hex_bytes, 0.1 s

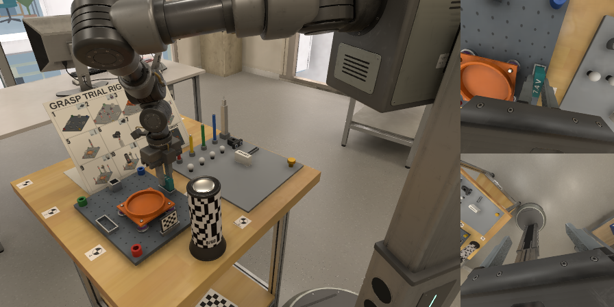R 500 112 986, 0 100 0, 94 0 34, 110. L -198 543 735, 0 100 0, 66 0 75, 17. Base. Camera 601, -1 53 85, 100 1 0

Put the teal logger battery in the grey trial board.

8008008008008008000007FE7FF833800800800FFC800800800
